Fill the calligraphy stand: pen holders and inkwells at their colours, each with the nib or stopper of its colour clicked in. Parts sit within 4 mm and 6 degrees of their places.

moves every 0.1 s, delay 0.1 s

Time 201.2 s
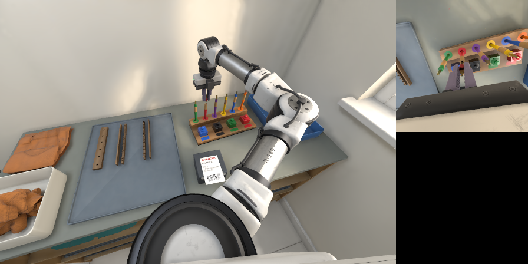C551 R510619395500600500594500533011e557568319

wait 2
R500502500499500500500
R500504500
R500507500
R500507500
R500508500
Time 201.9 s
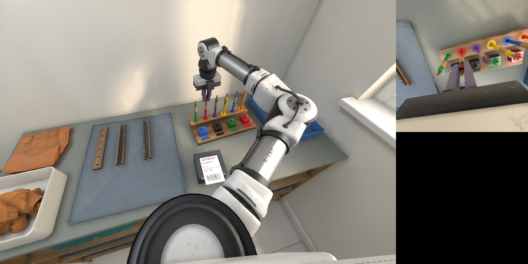C551 R510621395500600499594500533011e557569319

R500508500
R500509500
R500509500
R500508500
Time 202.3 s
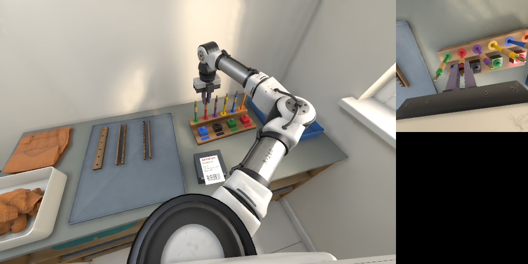C551 R509624395500600500594500533011e557571319

hold
R500503500
R500499500
R500496500
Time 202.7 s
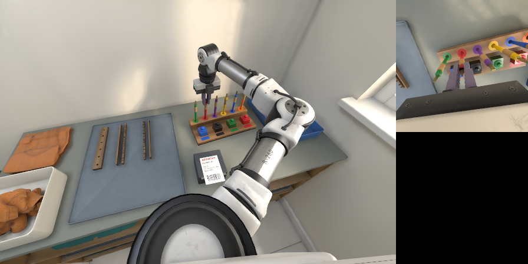C551 R509625396500600500594500533011e557571320

R500494500e500493499
hold
hold
hold
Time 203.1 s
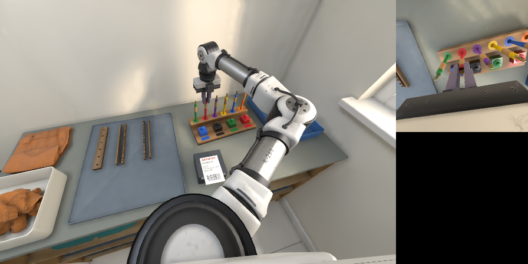C551 R509623395500600500594500533011e557569319

R500502500
R500504500
R500504500
R500503500500500500517
